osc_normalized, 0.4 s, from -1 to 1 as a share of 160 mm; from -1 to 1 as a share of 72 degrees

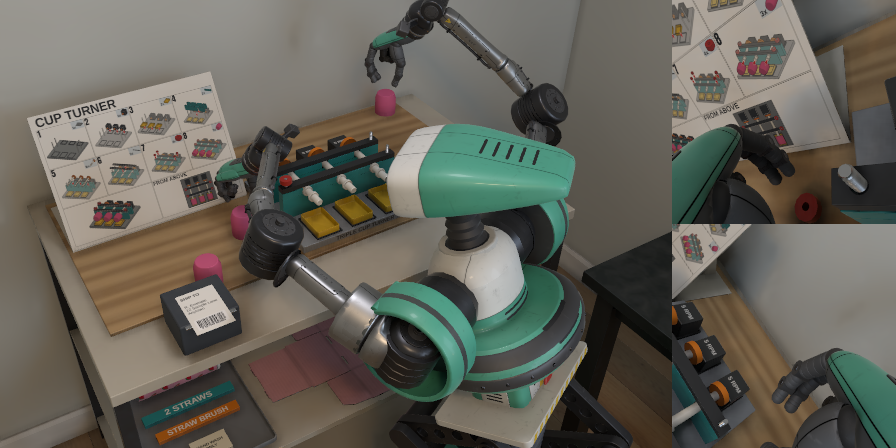R 524 -393 273, 0 0 -100, 100 1 0, 35, tips 15 22 125, 24 72 126, 6 72 125, -10 40 66, -21 39 59. L 699 -58 60, 5 0 -100, -100 -7 -5, 43, tips 15 -18 124, 24 -76 126, 6 -76 126, -10 -41 66, -21 -39 59. Base. Camera -291 976 1064, 46 -65 -61, -82 -57 -1

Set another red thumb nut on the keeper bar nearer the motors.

[0.000, 0.000, 0.000, 0.000, 0.000, 0.000, 0.27, 0.000, 0.000, 0.000, 0.000, 0.000, 0.000, 0.000, 0.000, 0.000, 0.000, 0.000, 0.000, 0.000, 0.000, 0.000, 0.003, -0.002, -0.195, 0.000, -0.001, -0.007, 0.40, 0.000, -0.047, 0.000, 0.000, 0.056, 0.000, 0.000, 0.056, 0.000, 0.000, 0.000, 0.000, 0.000, 0.000, 0.000, 0.000, 0.000, 0.000]
